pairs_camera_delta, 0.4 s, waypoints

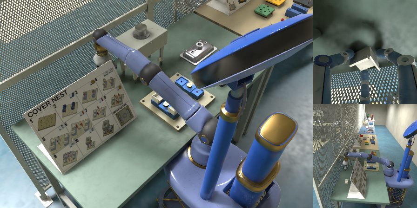R -275 -168 1617, -7 56 82, -100 1 -10, 53, tips 0 -34 147, 31 17 147, -30 18 146. Base. Camera 1146, 0 -65 -76

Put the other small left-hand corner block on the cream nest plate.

rotation rx=+0.5 ry=+0.1 rz=-0.3 grip=-10 thumb thumb_x=+0 thumb_y=+4 thumb_z=+0 index index_x=-6 index_y=-3 index_z=+0 middle middle_x=+2 middle_y=-2 middle_z=+0 | base forward=+0 left=+0 turn_left=+0.0
